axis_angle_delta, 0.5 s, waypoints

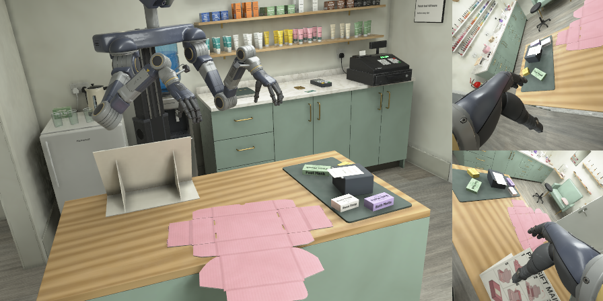R 485 -216 1169, 0 0 -100, 100 0 0, 96, tips 15 -12 123, 21 106 124, 4 106 125, -13 107 122, -28 104 102. L 561 167 1150, 0 0 -100, -100 0 0, 96, tips 15 12 123, 21 -106 124, 4 -106 125, -13 -107 122, -28 -104 102. Base. Camera 1596 -1113 1555, -67 65 -35, 72 69 -8

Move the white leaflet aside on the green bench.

right position: 0.0 0.1 0.0; rotation: -0.65 0.70 -0.31 0.1
left position: 0.0 0.1 0.0; rotation: -0.70 0.71 0.12 0.1
base: -2.4 -10.5 3.4
